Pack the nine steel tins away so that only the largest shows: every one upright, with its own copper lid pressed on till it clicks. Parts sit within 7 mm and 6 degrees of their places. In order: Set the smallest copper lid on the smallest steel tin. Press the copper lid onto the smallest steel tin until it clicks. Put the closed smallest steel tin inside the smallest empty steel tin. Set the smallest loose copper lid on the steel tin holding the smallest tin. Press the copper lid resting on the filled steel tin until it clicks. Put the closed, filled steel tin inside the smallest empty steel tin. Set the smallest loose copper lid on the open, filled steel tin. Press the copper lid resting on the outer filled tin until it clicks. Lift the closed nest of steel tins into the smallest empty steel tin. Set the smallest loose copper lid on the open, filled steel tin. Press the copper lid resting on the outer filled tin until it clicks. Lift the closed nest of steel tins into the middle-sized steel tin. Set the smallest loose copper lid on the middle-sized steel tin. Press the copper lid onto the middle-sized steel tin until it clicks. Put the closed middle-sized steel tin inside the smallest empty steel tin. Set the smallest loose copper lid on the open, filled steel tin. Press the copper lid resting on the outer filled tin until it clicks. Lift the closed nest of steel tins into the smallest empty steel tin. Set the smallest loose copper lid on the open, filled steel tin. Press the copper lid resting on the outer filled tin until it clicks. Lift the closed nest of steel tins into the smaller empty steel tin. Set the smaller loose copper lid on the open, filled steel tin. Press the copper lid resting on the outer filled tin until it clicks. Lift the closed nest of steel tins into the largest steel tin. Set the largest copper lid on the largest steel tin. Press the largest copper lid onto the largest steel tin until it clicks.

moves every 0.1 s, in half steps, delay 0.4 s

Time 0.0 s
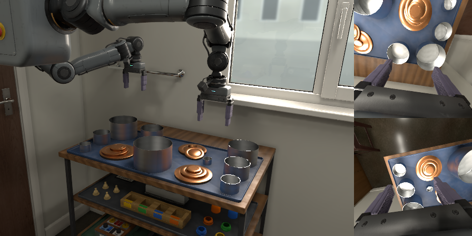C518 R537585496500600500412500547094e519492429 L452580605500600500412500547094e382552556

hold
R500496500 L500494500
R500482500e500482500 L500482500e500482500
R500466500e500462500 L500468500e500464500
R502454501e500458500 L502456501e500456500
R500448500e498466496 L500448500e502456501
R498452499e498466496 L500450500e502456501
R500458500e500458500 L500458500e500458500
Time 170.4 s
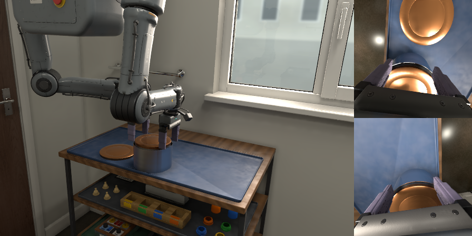C518 R497623529496600502453500412094e472557443 L463623546495600502546501589094e380559523

R512488493 L487488510
R505480497501500502484 L490490506501498497484
R492482509500496500500 L486492503499494498500
R480490525500488500500 L472494507499490498500
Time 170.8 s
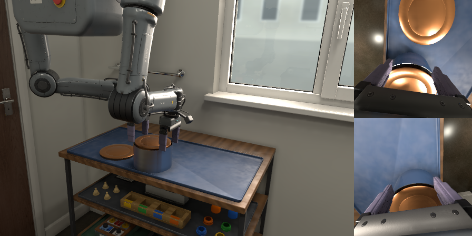C518 R498623529494600504454500411094e469557444 L463621547499600501546500589094e378559521

R462496542500480500500 L451498514499482498500
R446498558499474498500 L431500521499474498500
R439500567499472498500 L423500523499470498500
R438500569499470498500 L420500525500468500500
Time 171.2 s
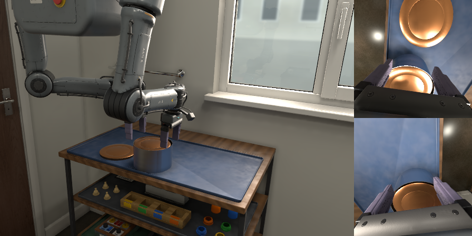C518 R497620531493600504458500409084e468557446 L459619549500600501542499591084e373559520

R434500570499468498500 L419500523502468499500
R435498571502468499500 L417500524501468497500
R434500570502468499500 L417500524499470498500
R435500569499468498500 L420502525499470498500
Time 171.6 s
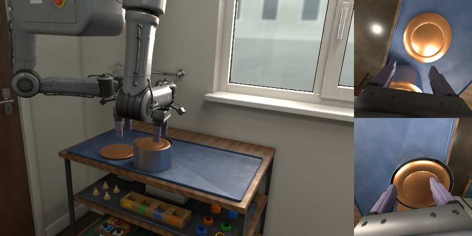C518 R484620545494600501478500402078e475559456 L442619553502600500521500598078e362558513

R441512566499472498500 L428514523499472498500
R447528557500476500500 L437530519500474500500
R466550538500484500500 L457550513500482500500
R482566522500490500500 L476566507502492499500e547498469
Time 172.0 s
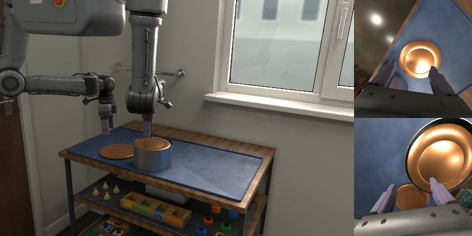C518 R469620561495600500503500400078e478558472 L424620559504600501497500600078e355555501

R494562506 L491564500500496500500e541500484
R500546500503500501500 L499548498e526502497
R500526500 L498526501e512502500
R502510499 Le503500501
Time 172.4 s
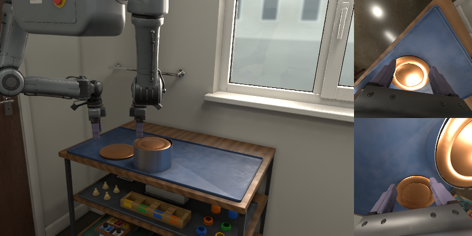C518 R461630570496600498517499401078e480555486 L414630562504600501483500599078e362553490

hold
R500500500
hold
R500512500 L502512499
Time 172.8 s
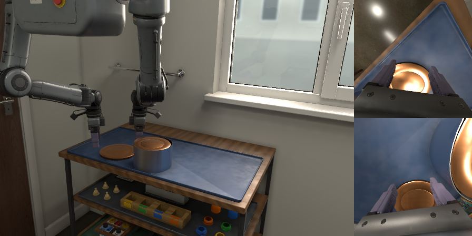C518 R461637570496600499517500401078e482554488 L413637562504600501482500598078e366554489

R498526501 L501526502
R500534500 L502534503503502501500
R500538500 L500538500
R498534501 L499534498500500500500
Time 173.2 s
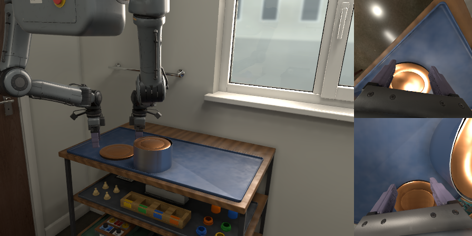C518 R461638570496600499517500401078e482554488 L413638562504600501483500598078e366554489

R498526501 L502528499
R493516499 L505516502
R489506497 L508504502
R487500498 L513500502
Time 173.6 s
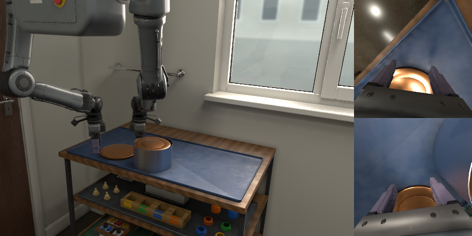C518 R461646570496600499517500401078e482552492 L413646562504600501483499599078e369554491

R486498496 L515498503
R486484496 L516484505
R486466496499498503500 L516466505
R485442497 L516438505
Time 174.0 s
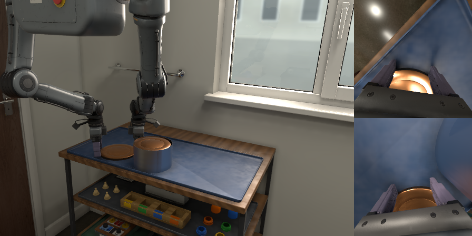C518 R459648570496600499516500401078e481552493 L415648562503600501483500599078e370555492

R485420497 L514416504
R488408495 L516404505
R494406490498502504500 L523400503502504495500
R510422474498510504500 L539416496502510495500
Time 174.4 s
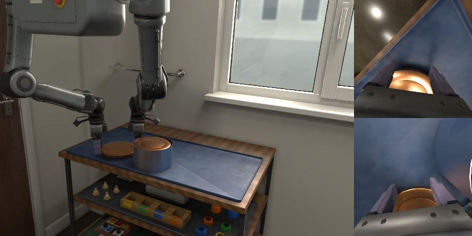C518 R459641570498600500516500401078e482553489 L415641562502600501483500599078e366555493

R530444455500516504500 L556438489502518495500
R548470438498522505500 L574462481502526495500
R557488431498528504500 L584482478501530493500
R560496427499530503500 L590490477499532494500
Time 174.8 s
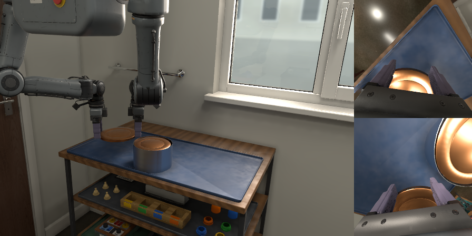C518 R462621568498600500513500401078e479556481 L417622562501600501487499599078e355554498

R561498424499530503500 L594492475500532496500
R560498427500530504500 L595494474502532495500
R557498426500532504500 L597492473501532493500
R555500427499530503500 L598492470499532494500
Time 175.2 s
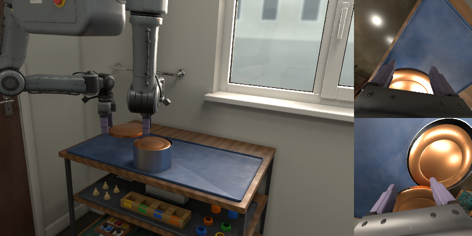C518 R476617554498600500491500400079e478559464 L431618557501600500508500600079e356557508

R552500434499528503500 L596492471499530494500
R539498448500524504500e468492460 L580492475499526494500
R522498462500516504500e474494474 L560494480499518494500
R507498480499508503500e481496490 L538496486499510494500
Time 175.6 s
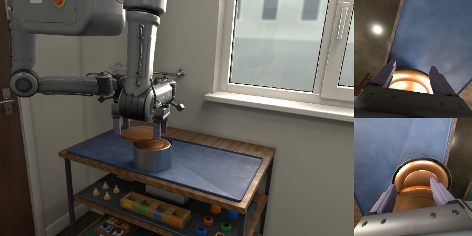C518 R492617537498600501467500406079e474558450 L449617552501600499533500594079e366559516

L523494492
R490500503
R489500504502498503500 L513496495
hold
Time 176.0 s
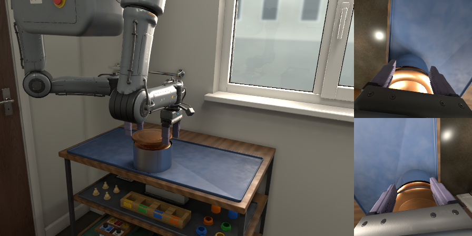C518 R500616528498600501453500412079e471557443 L460617548501600499546501589079e375559519

hold
R486504503505498502500 L510498494505500493500
R485512502510498501500 L508504491508500491500
R486518499510496501500 L509512488508498491500
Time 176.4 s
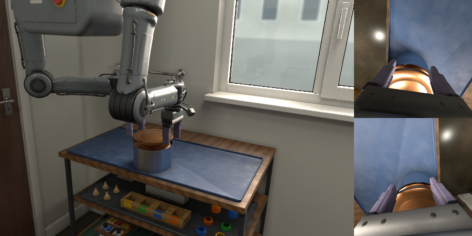C518 R500616528498600501453500412079e471557443 L461617548501600499547501588079e375559519

R488520502510496501500 L511516491507500492500
R489516504 L513512495505500493500
R489510504504498502500 L513508495
R490506506 L514502497500500496500
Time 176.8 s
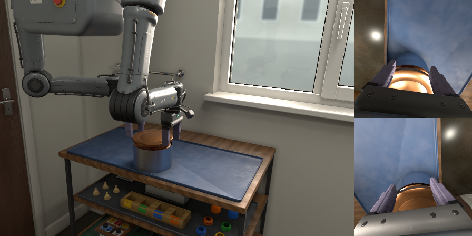C518 R500619527499600506453505412079e473556439 L460619548504600504546495589079e372559520

R491502508 L514498497
R490500510 L513496499
R490500510 L514496501
R490500510 L514496501
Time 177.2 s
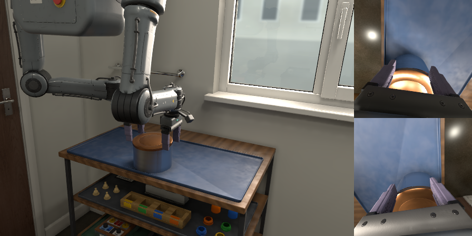C518 R500622527500600509453508412079e474556437 L460622548504600506546492588079e371559521

R490500510500498504500 L513496499
R490502510498498505500 L516498500496500498500
R490502510497498506500 L516500500495500498500
R492504509497498506500 L516500500494500497500
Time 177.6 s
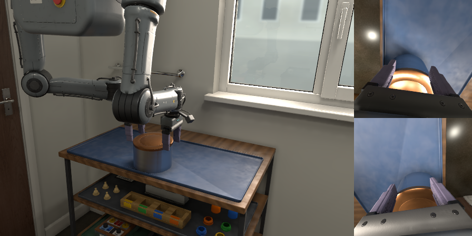C518 R500622528500600508453507412079e475556438 L461622549504600506546493588079e372559521

R490504510497498506500 L516500500494500497500
R490504510498498505500 L516502500494498497500
R492504509500498504500 L516500500
L516498500
